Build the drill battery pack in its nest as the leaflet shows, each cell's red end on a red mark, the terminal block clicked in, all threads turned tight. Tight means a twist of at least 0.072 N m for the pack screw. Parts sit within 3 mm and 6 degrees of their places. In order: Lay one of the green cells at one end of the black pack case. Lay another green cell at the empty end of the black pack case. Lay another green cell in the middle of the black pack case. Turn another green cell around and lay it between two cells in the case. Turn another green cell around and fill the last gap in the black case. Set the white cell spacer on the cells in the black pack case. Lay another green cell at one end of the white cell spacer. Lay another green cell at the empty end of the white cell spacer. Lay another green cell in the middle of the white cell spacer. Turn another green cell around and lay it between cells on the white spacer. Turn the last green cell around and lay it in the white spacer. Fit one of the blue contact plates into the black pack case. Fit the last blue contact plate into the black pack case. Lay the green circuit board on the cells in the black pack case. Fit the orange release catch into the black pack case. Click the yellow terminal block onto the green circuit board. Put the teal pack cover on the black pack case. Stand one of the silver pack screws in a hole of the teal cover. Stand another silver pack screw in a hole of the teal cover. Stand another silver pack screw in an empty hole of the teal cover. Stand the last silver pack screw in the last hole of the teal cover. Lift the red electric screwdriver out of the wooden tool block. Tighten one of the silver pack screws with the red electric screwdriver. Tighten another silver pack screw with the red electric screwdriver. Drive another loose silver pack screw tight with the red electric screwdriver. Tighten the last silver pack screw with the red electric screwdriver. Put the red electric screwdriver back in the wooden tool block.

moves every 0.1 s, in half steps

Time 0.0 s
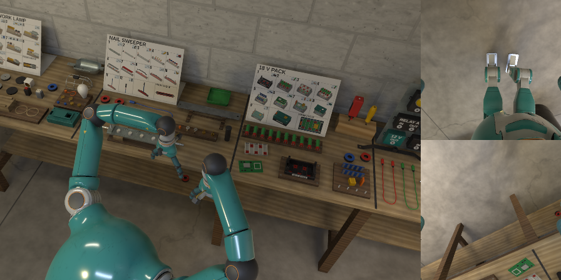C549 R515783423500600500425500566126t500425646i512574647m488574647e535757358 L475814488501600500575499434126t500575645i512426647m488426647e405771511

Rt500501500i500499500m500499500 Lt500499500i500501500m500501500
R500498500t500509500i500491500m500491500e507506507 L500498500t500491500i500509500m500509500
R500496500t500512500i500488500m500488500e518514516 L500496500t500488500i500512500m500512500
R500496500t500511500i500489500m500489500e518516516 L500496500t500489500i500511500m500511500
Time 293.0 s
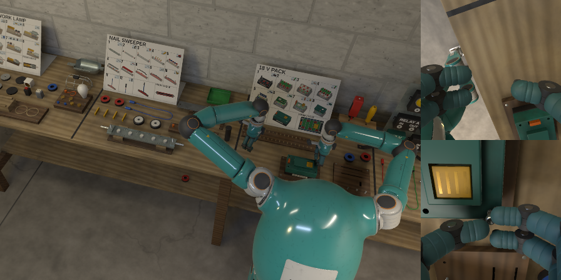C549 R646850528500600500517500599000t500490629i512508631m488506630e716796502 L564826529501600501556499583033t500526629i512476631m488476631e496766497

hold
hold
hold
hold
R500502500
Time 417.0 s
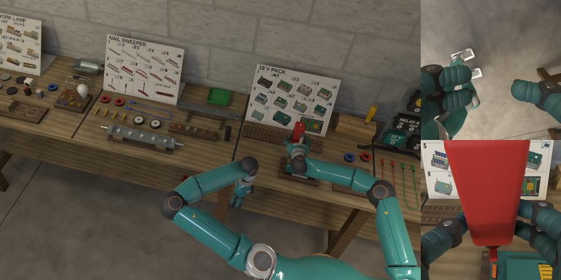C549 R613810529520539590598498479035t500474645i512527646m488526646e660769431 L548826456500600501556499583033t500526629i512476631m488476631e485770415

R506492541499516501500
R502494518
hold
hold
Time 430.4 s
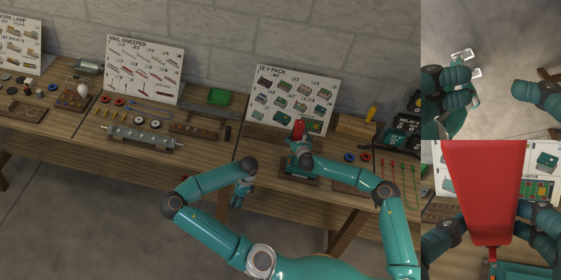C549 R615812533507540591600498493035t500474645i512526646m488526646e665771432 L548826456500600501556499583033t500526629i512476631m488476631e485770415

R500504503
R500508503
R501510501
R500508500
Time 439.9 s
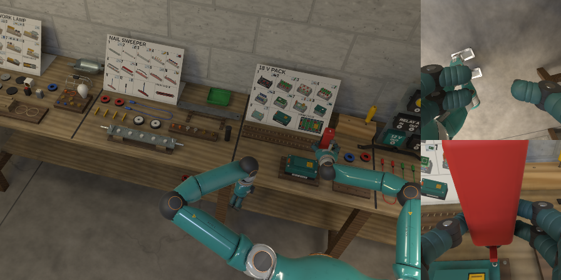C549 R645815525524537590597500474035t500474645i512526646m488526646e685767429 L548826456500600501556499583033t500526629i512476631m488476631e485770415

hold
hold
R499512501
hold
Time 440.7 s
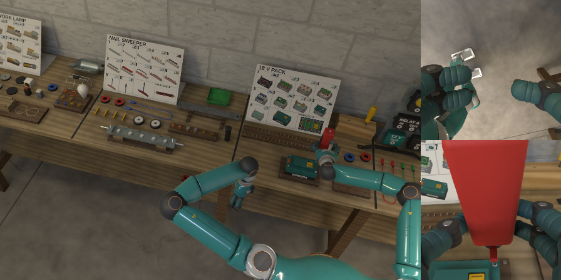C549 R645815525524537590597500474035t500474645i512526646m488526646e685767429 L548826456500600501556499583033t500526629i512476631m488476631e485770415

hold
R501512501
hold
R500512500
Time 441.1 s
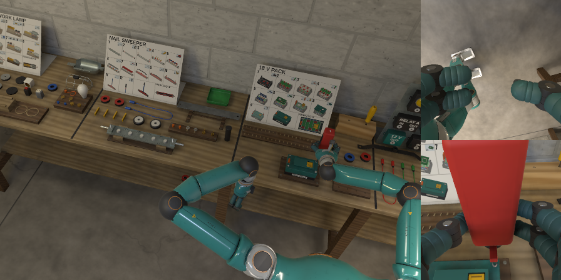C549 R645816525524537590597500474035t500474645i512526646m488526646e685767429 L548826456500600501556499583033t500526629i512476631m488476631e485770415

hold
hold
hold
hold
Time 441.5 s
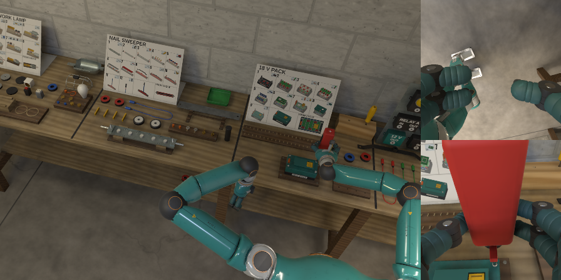C549 R645816525524537590597500474035t500474645i512526646m488526646e685767429 L548826456500600501556499583033t500526629i512476631m488476631e485770415

hold
hold
hold
hold
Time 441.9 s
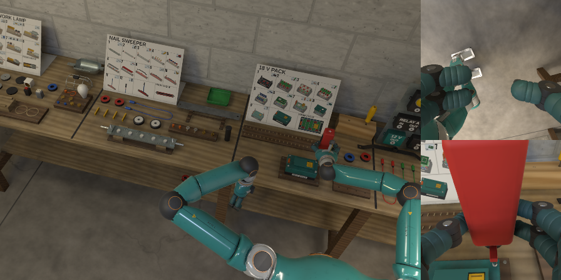C549 R645816525524537590597500474035t500474645i512526646m488526646e685767429 L548826456500600501556499583033t500526629i512476631m488476631e485770415

hold
hold
hold
hold
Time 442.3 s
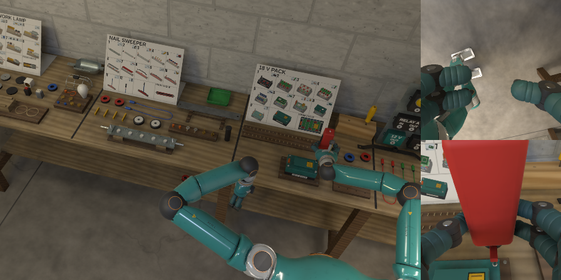C549 R645816525524537590597500475035t500474645i512526646m488526646e685767429 L548826456500600501556499583033t500526629i512476631m488476631e485770415

hold
hold
hold
hold
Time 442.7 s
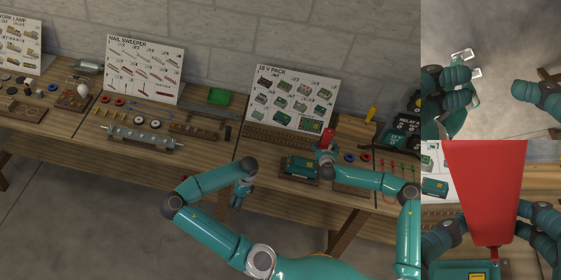C549 R645816525523537590597499476035t500474645i512526646m488527646e685767429 L548826456500600501556499583033t500526629i512476631m488476631e485770415

hold
hold
hold
hold
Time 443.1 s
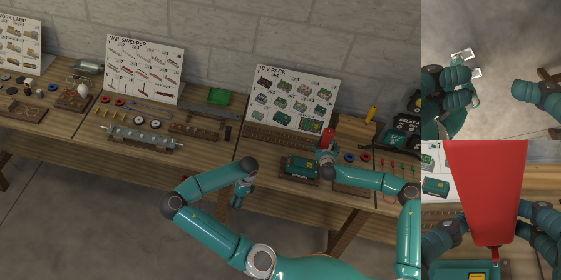C549 R645816525522537590597499477035t500475645i512526646m488527646e685767429 L548826456500600501556499583033t500526629i512476631m488476631e485770415

hold
R503512500
hold
hold
hold
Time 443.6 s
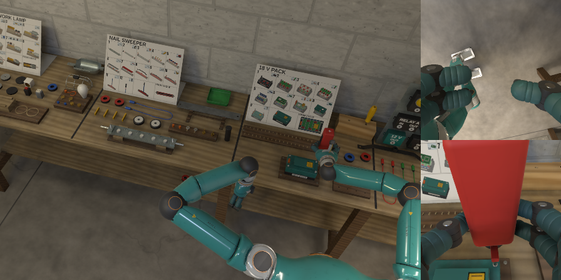C549 R645816525522537590597499476035t500474645i512526646m488527646e685767429 L548826456500600501556499583033t500526629i512476631m488476631e485770415

hold
hold
hold
hold
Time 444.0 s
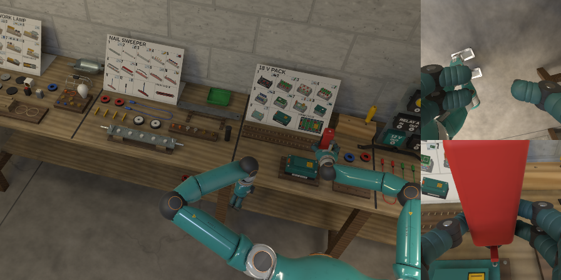C549 R645816525523537590597499476035t500474645i512526646m488527646e685767429 L548826456500600501556499583033t500526629i512476631m488476631e485770415

R500504500
R500498500
R501496501499498501500
R501494501499496501500
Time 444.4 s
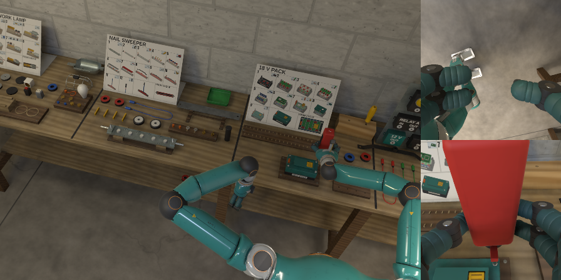C549 R645816525521539590597499477035t500474645i512526646m488527646e686767429 L548826456500600501556499583033t500526629i512476631m488476631e485770415

R503494500500494500500
R501492499501494501500
R501492499501492501500
R500496497500490500500
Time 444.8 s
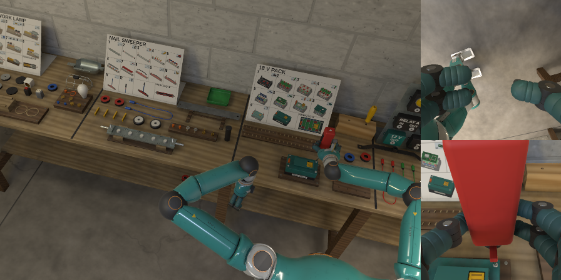C549 R645814525516538591599500483035t500474645i512526646m488526646e689766427 L548826456500600501556499583033t500526629i512476631m488476631e485770415

R501500499500490500500
R503500500500490500500
R503498500500488500500
R501496499500490500500
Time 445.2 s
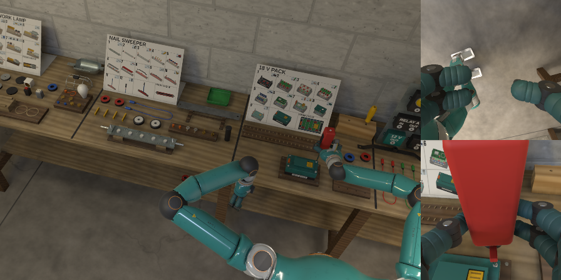C549 R646814525509538592600500491035t500474645i512526646m488526646e693766426 L548826456500600501556499583033t500526629i512476631m488476631e485770415

R501496499500494500500
R500494500500496500500
Re500492497
hold
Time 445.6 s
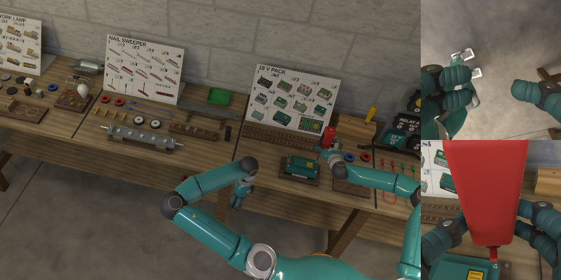C549 R646813525506538592600500493035t500474645i512526646m488526646e694765425 L548826456500600501556499583033t500526629i512476631m488476631e485770415

hold
hold
R500508500
R500516500
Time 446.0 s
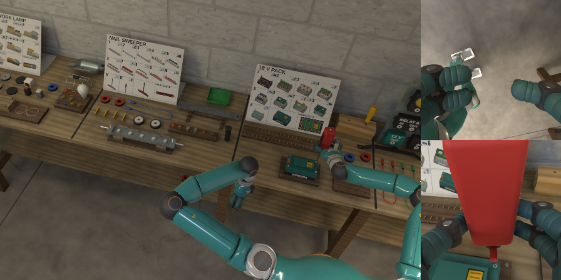C549 R646815525506539592600500493035t500474645i512526646m488526646e694765425 L548826456500600501556499583033t500526629i512476631m488476631e485770415

hold
R499500499500498500500
R499494499500496500500
R501494499500494500500
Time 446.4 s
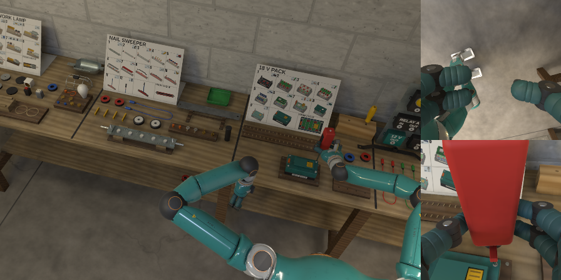C549 R646815525505539592600500495035t500474645i512526646m488526646e695766426 L548826456500600501556499583033t500526629i512476631m488476631e485770415

R501496499500492500500
R503498500500490500500
R501498499500488500500
R503496500500490500500
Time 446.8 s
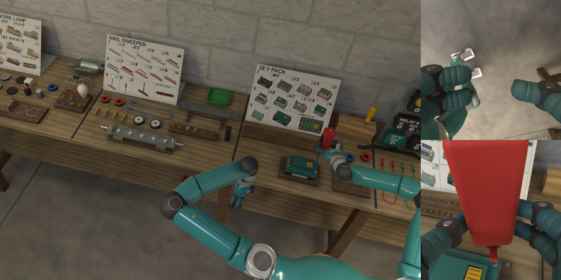C549 R646815525498539592600500503035t500474645i512526646m488526646e698766424 L548826456500600501556499583033t500526629i512476631m488476631e485770415

hold
R500496500
R500496500
R500492500
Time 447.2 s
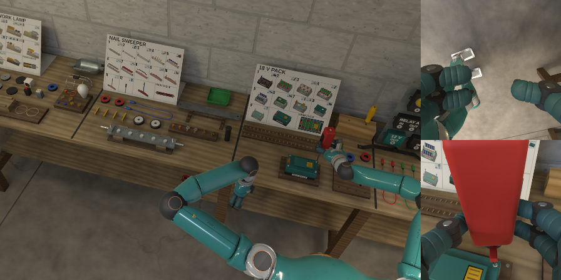C549 R646814525497539592600500504035t500474645i512526646m488526646e699766424 L548826456500600501556499583033t500526629i512476631m488476631e485770415

R500494500501498501500
hold
R501500499500500500500
hold
R498498496
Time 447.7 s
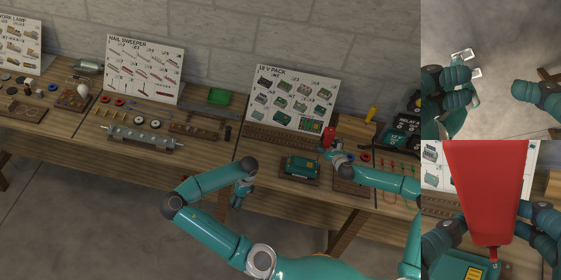C549 R646813525496539592600500505035t500474645i512526646m488526646e699765423 L548826456500600501556499583033t500526629i512476631m488476631e485770415

R495492487501506499500
R492484476501514499500
R483480454500528500500e460468502
R476482437500540500500
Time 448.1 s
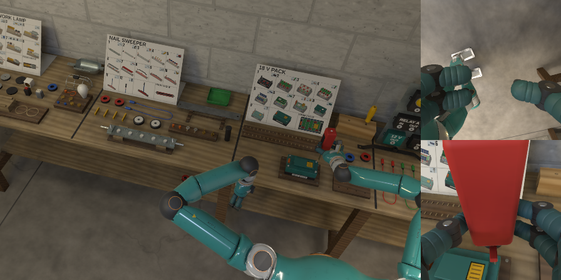C549 R645811520506538592600500493035t500474645i512526646m488526646e695762423 L548826456500600501556499583033t500526629i512476631m488476631e485770415

R478484441500536500500
R485492457499526499500
R495494479
R497498494500504500500
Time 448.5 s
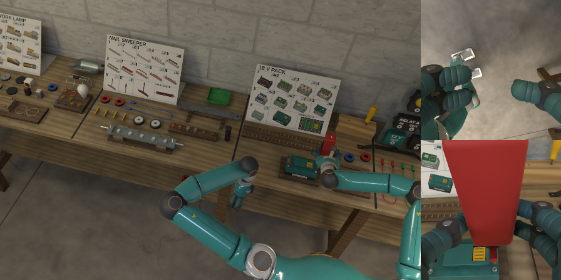C549 R641809510524538589597499474035t500474645i512526646m488526646e687758424 L548826456500600501556499583033t500526629i512476631m488476631e485770415

hold
R500500500
R500500500
R498512496
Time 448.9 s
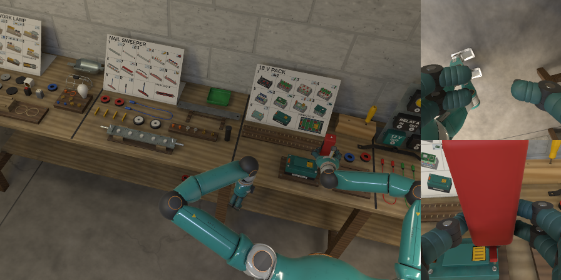C549 R641809510524538589596500474035t500474645i512526646m488526646e687758424 L548826456500600501556499583033t500526629i512476631m488476631e485770415

R497524494
R497524497
R499512501
R500506503
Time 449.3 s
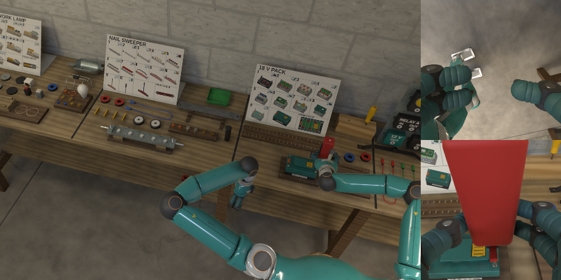C549 R641813510525538589596499474035t500474645i512526646m488526646e686761426 L548826456500600501556499583033t500526629i512476631m488476631e485770415

R500506500
R500508500
R500510500
R500508500
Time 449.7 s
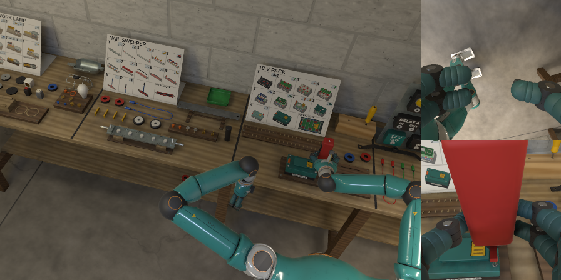C549 R641815510525538589596499474035t500474645i512526646m488526646e686762426 L548826456500600501556499583033t500526629i512476631m488476631e485770415

R500510497
hold
R500510500
hold
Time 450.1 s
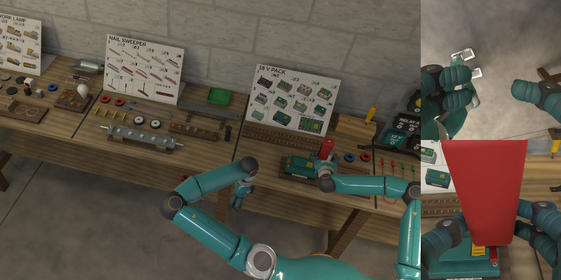C549 R641815510525538589596499474035t500474645i512526646m488526646e686762426 L548826456500600501556499583033t500526629i512476631m488476631e485770415

hold
hold
R500510500
R500512500
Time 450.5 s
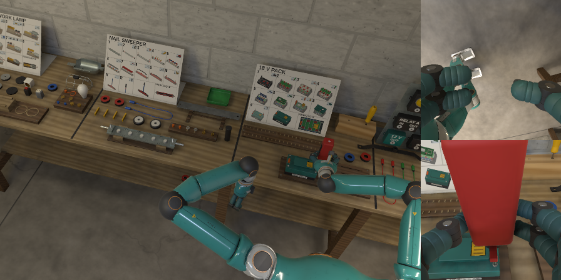C549 R641815510525538589596499474035t500474645i512526646m488526646e686762427 L548826456500600501556499583033t500526629i512476631m488476631e485770415

hold
hold
hold
hold
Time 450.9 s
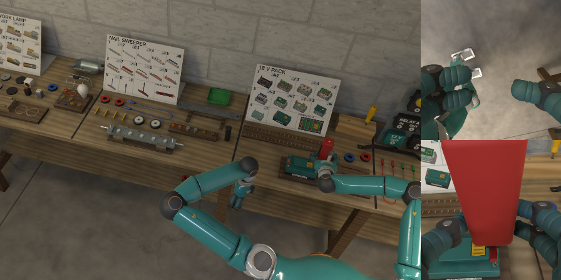C549 R641815510525537589596499474035t500474645i512526646m488526646e686762427 L548826456500600501556499583033t500526629i512476631m488476631e485770415

R500512500
hold
hold
hold
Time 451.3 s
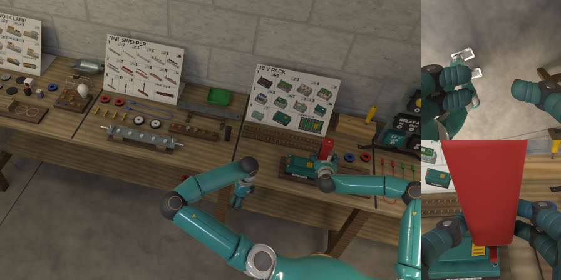C549 R641815510525537589596499474035t500474645i512526646m488526646e686762427 L548826456500600501556499583033t500526629i512476631m488476631e485770415

hold
hold
R500512500
hold
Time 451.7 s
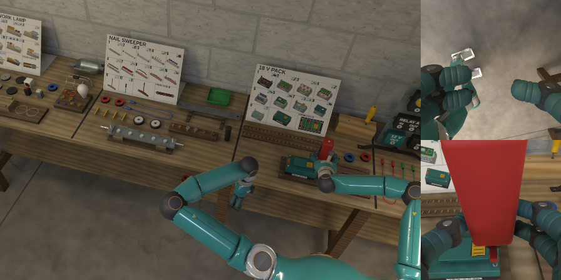C549 R641815510525537589596499474035t500474645i512526646m488526646e686762427 L548826456500600501556499583033t500526629i512476631m488476631e485770415

hold
hold
R503512500
hold
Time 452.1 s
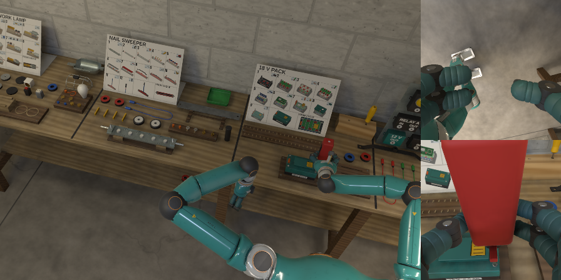C549 R641815510525537589596499474035t500474645i512526646m488526646e686762427 L548826456500600501556499583033t500526629i512476631m488476631e485770415

R500514500
hold
hold
hold
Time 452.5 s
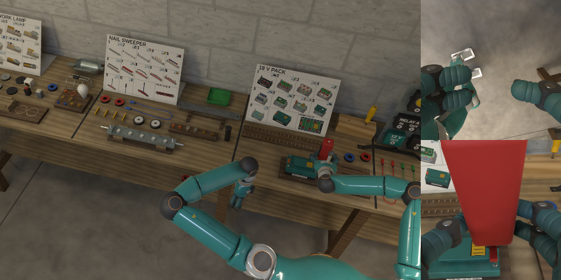C549 R641815510525537589596499474035t500474645i512526646m488526646e686762427 L548826456500600501556499583033t500526629i512476631m488476631e485770415

hold
hold
hold
hold
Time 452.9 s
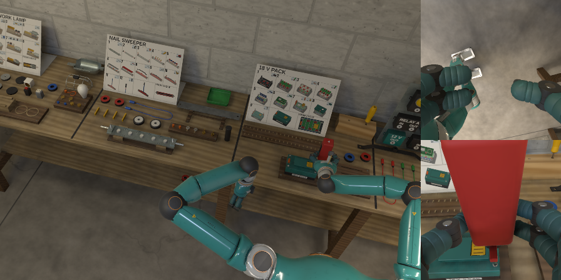C549 R641816510525537589596499474035t500474645i512526646m488526646e686762427 L548826456500600501556499583033t500526629i512476631m488476631e485770415

hold
hold
hold
hold
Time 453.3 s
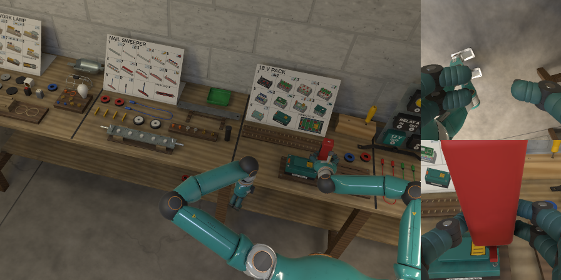C549 R641816510525537589596499474035t500474645i512526646m488526646e686762427 L548826456500600501556499583033t500526629i512476631m488476631e485770415

hold
R501512501
hold
hold
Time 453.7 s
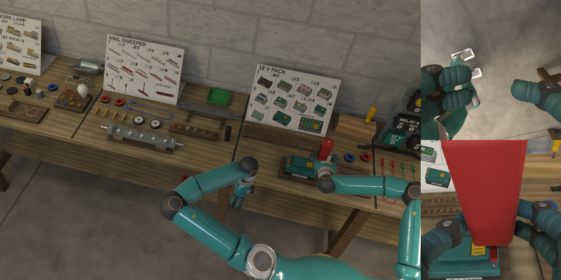C549 R641816510524537589597499474035t500474645i512526646m488526646e686763427 L548826456500600501556499583033t500526629i512476631m488476631e485770415

hold
hold
hold
hold
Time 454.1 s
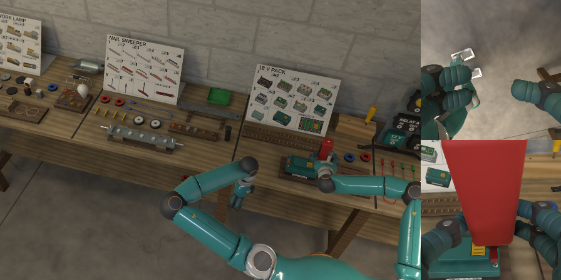C549 R641816510524537590597499474035t500474645i512526646m488526646e686763427 L548826456500600501556499583033t500526629i512476631m488476631e485770415

hold
hold
hold
Rt500535485
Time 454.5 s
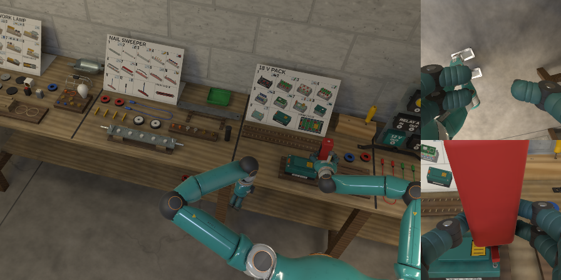C549 R641816511523537590597499476035t500475645i512526646m488527646e687763427 L548826456500600501556499583033t500526629i512476631m488476631e485770415

hold
hold
R501504499
R501498499
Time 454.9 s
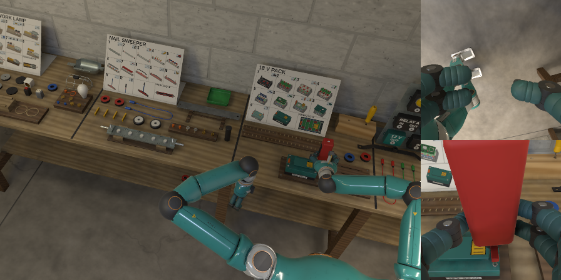C549 R641816510523538590597499475035t500474645i512526646m488527646e687762427 L548826456500600501556499583033t500526629i512476631m488476631e485770415

R501496499499502501500e497492497
R501496499500498500500e501492496
R501494499500496500500e508492494
R501492499501496501500
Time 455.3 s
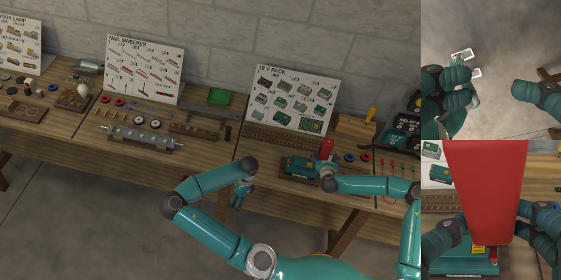C549 R641816510520539590598499479035t500474645i512526646m488526646e688761426 L548826456500600501556499583033t500526629i512476631m488476631e485770415

R501492499501494501500
R501492499501492501500
R503492497500490500500t500537483i500468485
R503498497500490500500
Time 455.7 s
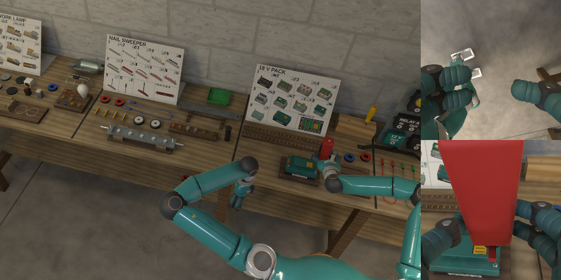C549 R642814510514538591599499485035t500473646i512525646m488525646e692760424 L548826456500600501556499583033t500526629i512476631m488476631e485770415

R503502500500490500500
R501500499500490500500
R501496499500492500500
R500494500
